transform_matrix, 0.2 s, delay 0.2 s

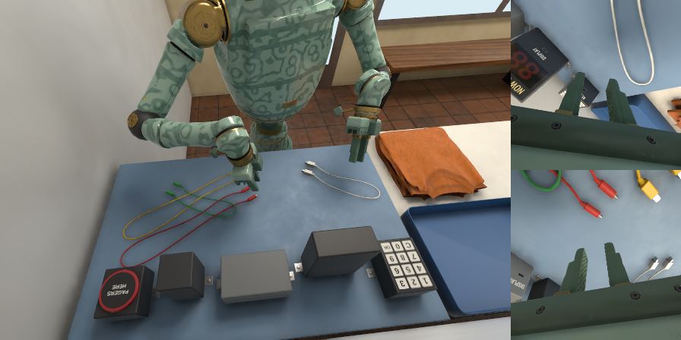R 368 -242 104, 14 23 -96, -84 54 0, 25. L 442 67 135, 52 -38 -77, -4 89 -46, 30. Base. Camera 732 -401 709, -54 24 -80, 43 90 -2
right matrix: -0.523 -0.841 0.141 0.368 -0.810 0.542 0.226 -0.242 -0.266 0.004 -0.964 0.104; gripper: 0.025
left matrix: -0.856 -0.044 0.516 0.442 -0.272 0.886 -0.375 0.067 -0.440 -0.461 -0.770 0.135; gripper: 0.030
base: 0.000 0.000 0.000

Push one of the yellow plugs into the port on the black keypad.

right matrix: -0.301 -0.953 0.042 0.326 -0.941 0.304 0.148 -0.230 -0.154 0.005 -0.988 0.092
left matrix: -0.856 -0.044 0.515 0.442 -0.271 0.886 -0.375 0.067 -0.440 -0.461 -0.771 0.135
